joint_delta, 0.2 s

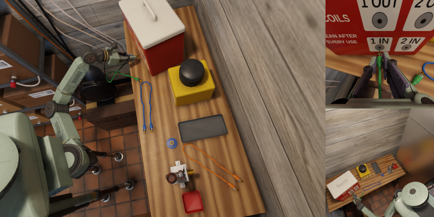R joints -107 77 64 101 88 66 12, 654 446 950, 79 -1 -61, -1 -100 0, 15. Torso joints 584. Base. Camera 612 -225 1767, 7 34 -94, 89 -44 -9

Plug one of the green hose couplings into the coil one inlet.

R504500499495496501507485 B500500500
